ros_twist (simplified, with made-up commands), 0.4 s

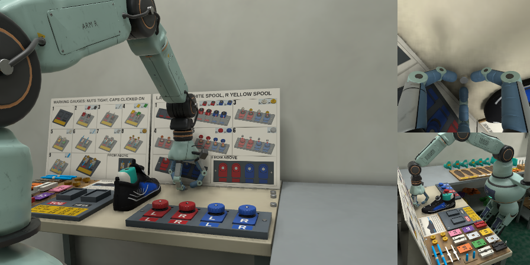R 606 -6 4, 0 0 -100, -50 86 0, 29, tips 0 -22 132, 19 11 132, -19 11 132. Base. Camera -264 -337 265, 95 31 -10, 30 -95 -4

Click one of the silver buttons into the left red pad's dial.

twist: {linear: {x: 0.000, y: 0.000, z: -0.003}, angular: {x: 0.00, y: 0.00, z: 0.00}}
gripper: {position: 0.021}
thumb: {thumb_x: 0.000, thumb_y: 0.001, thumb_z: 0.000}
index: {index_x: -0.008, index_y: -0.004, index_z: 0.000}
middle: {middle_x: 0.008, middle_y: -0.004, middle_z: 0.000}
cmd_vel: {linear: {x: 0.000, y: 0.000}, angular: {z: 0.000}}
